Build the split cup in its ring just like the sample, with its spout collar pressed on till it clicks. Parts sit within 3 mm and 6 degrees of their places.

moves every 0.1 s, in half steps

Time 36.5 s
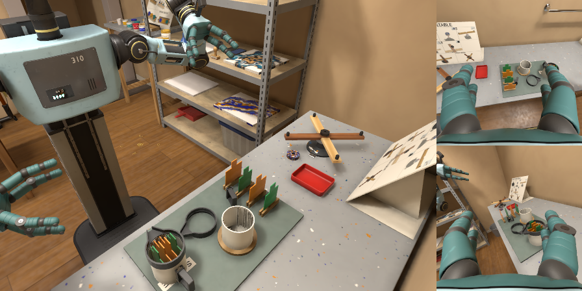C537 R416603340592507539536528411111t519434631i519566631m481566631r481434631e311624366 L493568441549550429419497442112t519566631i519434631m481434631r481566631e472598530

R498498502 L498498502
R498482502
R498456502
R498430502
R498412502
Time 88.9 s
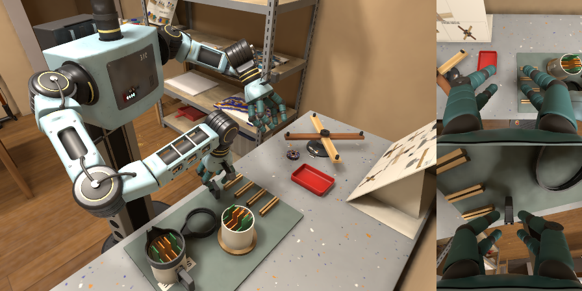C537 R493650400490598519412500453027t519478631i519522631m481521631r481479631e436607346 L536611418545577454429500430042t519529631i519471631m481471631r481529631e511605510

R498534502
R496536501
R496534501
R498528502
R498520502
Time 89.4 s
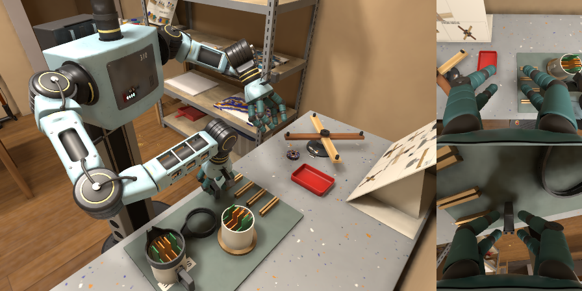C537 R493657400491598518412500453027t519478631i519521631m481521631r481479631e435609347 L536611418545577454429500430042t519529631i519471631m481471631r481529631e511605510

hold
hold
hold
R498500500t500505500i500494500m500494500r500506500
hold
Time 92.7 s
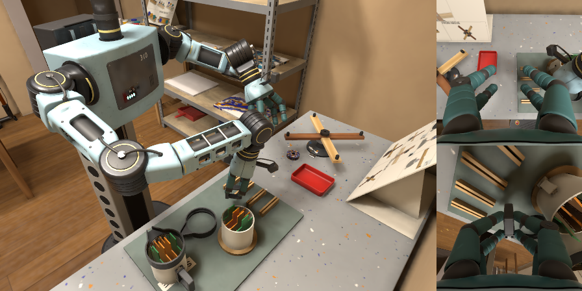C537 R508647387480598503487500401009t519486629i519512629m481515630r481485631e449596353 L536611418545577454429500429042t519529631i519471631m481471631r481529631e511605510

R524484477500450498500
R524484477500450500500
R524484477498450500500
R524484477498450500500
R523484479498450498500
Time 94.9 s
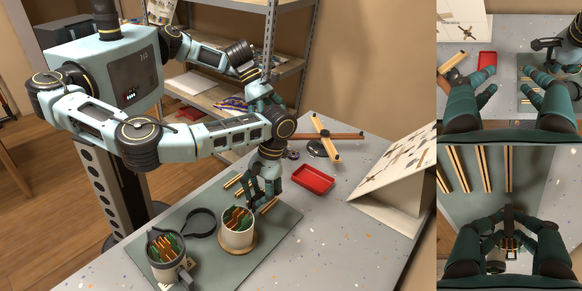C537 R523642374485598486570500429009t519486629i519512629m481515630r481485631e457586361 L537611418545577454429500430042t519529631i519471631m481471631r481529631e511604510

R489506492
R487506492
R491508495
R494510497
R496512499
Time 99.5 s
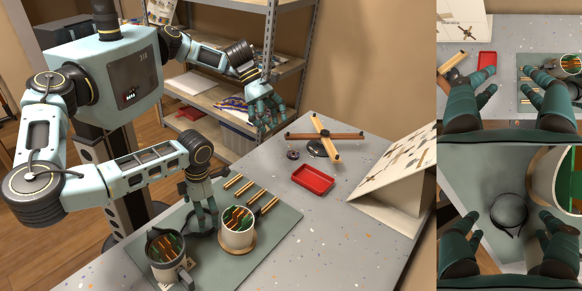C537 R483653371500600500545500411095t519444631i519556631m481556631r481444631e419591331 L536611417545577454429500430042t519529631i519471631m481471631r481529631e511605510

hold
R498514502
R498530502
R498544502
R498548500
R498546502
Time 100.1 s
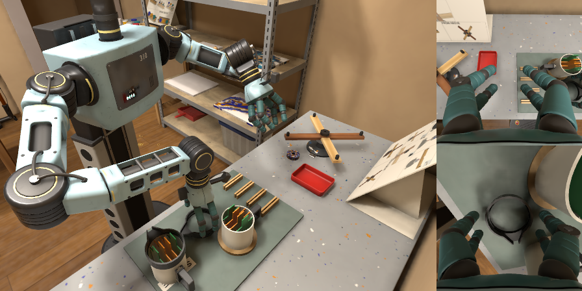C537 R483659371500600500545500411095t519444631i519556631m481556631r481444631e419593331 L536611417545577454429500430042t519529631i519471631m481471631r481529631e511605510

R498540502
R498526502
R498514502
hold
hold
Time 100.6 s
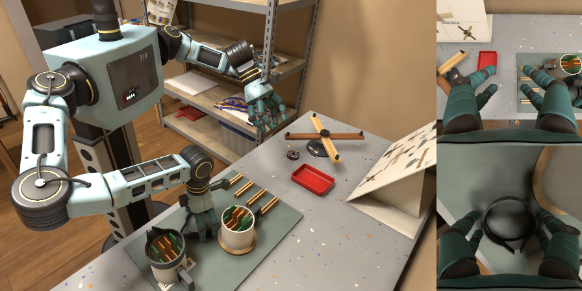C537 R483664371500600500545500411095t519444631i519556631m481556631r481444631e419595332 L536611417545577454429500430042t519529631i519471631m481471631r481529631e511605510

hold
Rt500512500i500488500m500488500r500512500
hold
Rt500512500i500488500m500488500r500512500
Rt500504501m500493501r500506501
Rt500516500i500475499m500474499r500524499
Rt500528497i500457493m500457493r500541493
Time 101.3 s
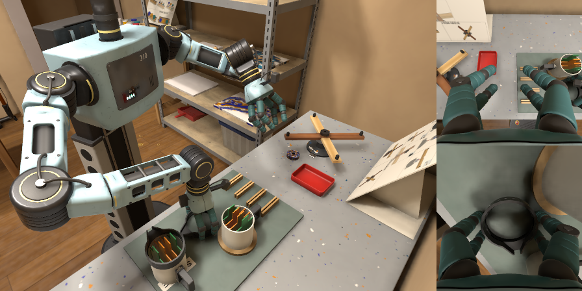C537 R483664371500600500545500411078t519453631i519547631m481548631r481453631e419595332 L536611417545577454429500430042t519529631i519471631m481471631r481529631e511605510

Rt500532495i500452490m500452490r500547490
Rm500452489
hold
Ri500452489
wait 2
R498480500
R498458500
R500428502
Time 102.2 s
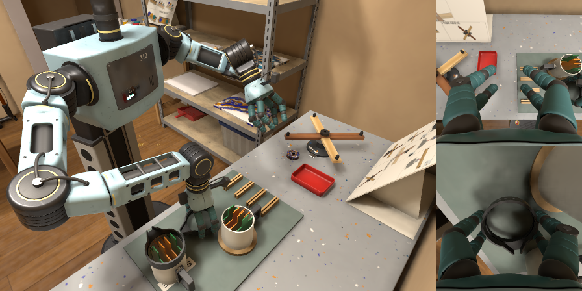C537 R483662371500600500545500411076t520455631i519547631m481548631r481454631e419594332 L536611417545577454429500430042t519529631i519471631m481471631r481529631e511605510

R500408502500498500500
R504390501500496502500
R511382496500496502500
R535388485500494502500
R561406473
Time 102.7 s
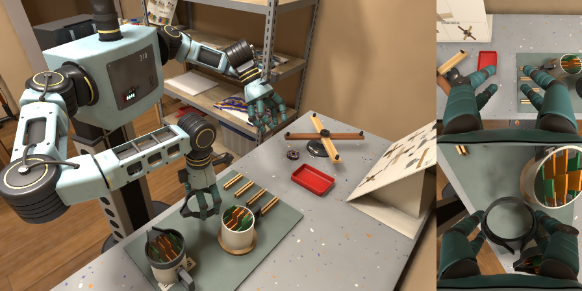C537 R486639370500600500547500412076t520455631i519547631m481548631r481454631e420587330 L536611417545577454429500430042t519529631i519471631m481471631r481529631e511605510

R585440463500494502500
R600472457500494500500
R598498457
R589514461498496498500
R563530473498496498500
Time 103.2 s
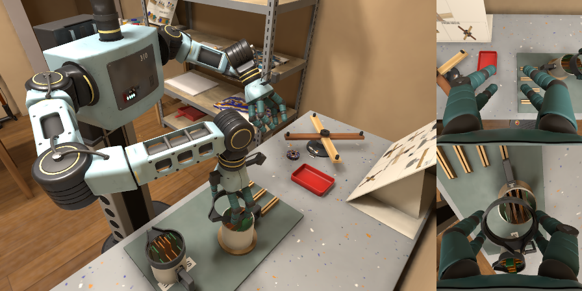C537 R505635362499600501550501413076t520455631i519547631m481548631r481454631e432585336 L537611417545577454429500429042t519529631i519471631m481471631r481529631e511605510

R537540484
R515536492
R505524497
hold
hold
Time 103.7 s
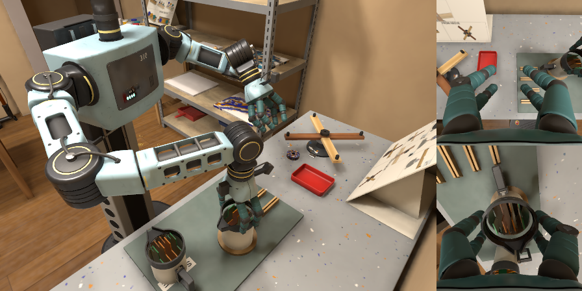C537 R509641360500600500551500414076t520455631i519547631m481548631r481454631e435587338 L536611417545577454429500430042t519529631i519471631m481471631r481529631e511605510

hold
R498500502
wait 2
R498502502i501452489m501452489r501546490
R498506502498498500500i501452489m501452489r501546490
R498510502i501452489m501452489r501546490
R498512502i501452489m501452489r501546490
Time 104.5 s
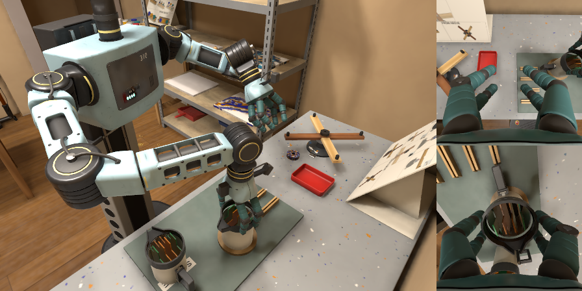C537 R509642360500600500551500414076t520455631i519547631m481548631r481454631e435587338 L536611417545577454429500430042t519529631i519471631m481471631r481529631e511605510

R498512502i501452489m501452489r501546490
R498512502i501452489m501452489r502546490
R498510502i502452489m502452489r502546490
Ri502452489m502452489r502546490
Ri502452489m502452489r502546490
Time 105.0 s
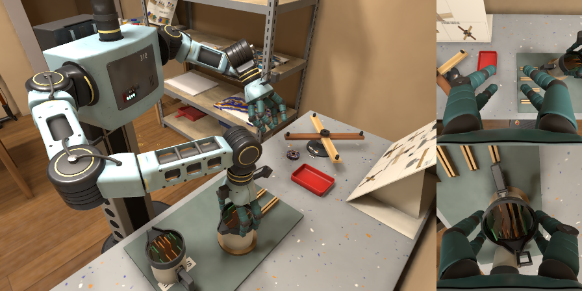C537 R509644360500600499552500414076t520455631i519547631m481548631r481454631e435588338 L536611417545577454429500430042t519529631i519471631m481471631r481529631e511605510

Ri502452489m502452489r502546490
Ri502452489m502452489r502545490
Ri502452489m502452489r502545490
Ri502452489m502452489r502546490
R498504502i502452489m502452489r502546490
R498510502i502452489m502452489r502545490
R498516502i502452489m502452489r502545490
R498520502i502452489m502452489r502545490
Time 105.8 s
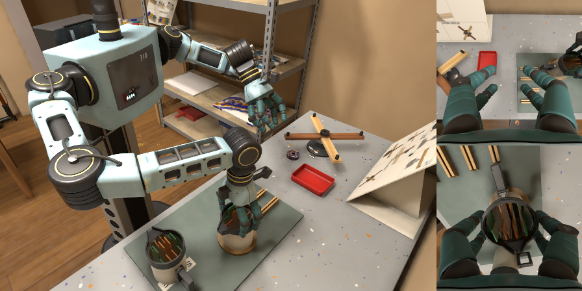C537 R509645360500600499552499414076t520455631i519547631m481548631r481454631e435589338 L536611418545577454429500430042t519529631i519471631m481471631r481529631e511605510

R498524502i502452489m502452489r502545490
R498528500i502452490m502452489r502545490
R498530500
R498530500
hold
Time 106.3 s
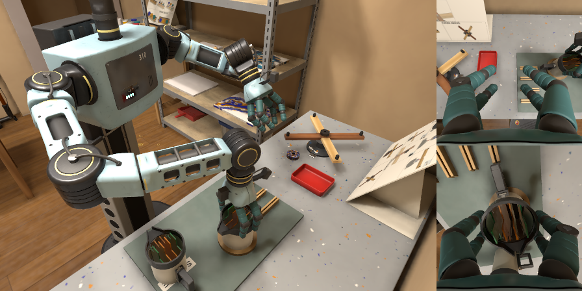C537 R509646361501600499551499414076t520455631i519547631m481548631r481454631e435589339 L536611418545576454429500430042t519529631i519471631m481471631r481529631e511605510

hold
hold
R498518500
R498510500
R498502500
R498498500t499523498i500463495m500463495r500535495
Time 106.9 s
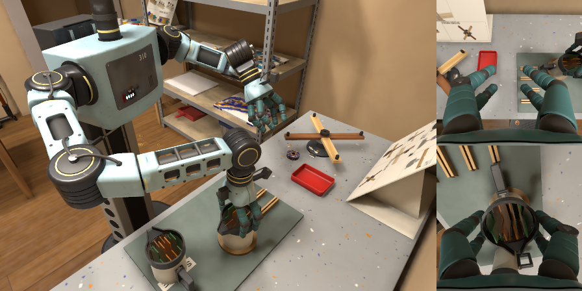C537 R509645361500600499552499414076t520455630i519547631m481548631r481454631e436589339 L536611418545577454429500430042t519529631i519471631m481471631r481529631e511605510

R498498500t500508500i500487500m500487500r500512500
Rt500499500i500501500m500501500r500499500
Rt500497500i500503500m500503500r500497500
Rt500496500i500505500m500505500r500496500
Rt499486500i500513500m500514500r500488500
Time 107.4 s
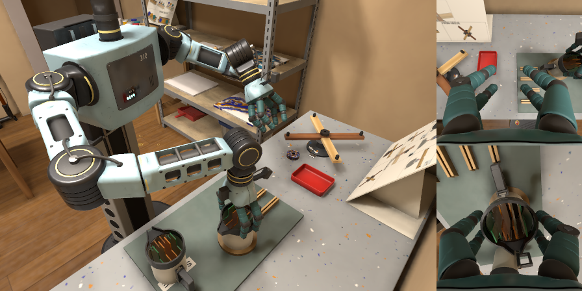C537 R509645360500600499552500414083t520451630i519550631m481551631r481450631e435589338 L536611418545577454429500430042t519529631i519471631m481471631r481529631e511605510

Rm500512500r500487500
R498498502t499492500i500506500m500505500r500493500
Rt499499500
Rt500502501
R498494502i500499500
